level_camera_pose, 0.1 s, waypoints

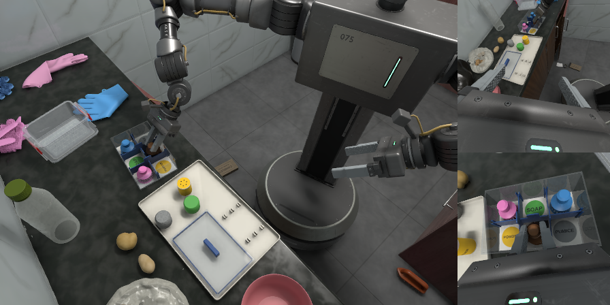R -260 796 601, -51 74 -44, -65 0 76, 25. L 266 565 381, -77 59 24, 53 38 76, 110. Camera 848, 0 81 58, 100 0 0
R435699400449574456435500576025 L566641345423559524553538576110

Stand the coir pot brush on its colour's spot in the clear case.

R435700400448574457436500577021
